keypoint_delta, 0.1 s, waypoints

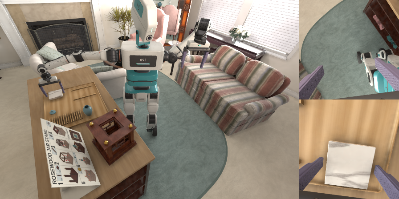R -831 877 998, 0 100 0, -86 0 -50, 128. L 316 450 858, 0 100 0, -100 0 -9, 128. Base. Camera 1716, 4 67 74, 100 -6 0

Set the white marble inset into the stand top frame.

R500500500466500478534499521 L501500501 B500500500
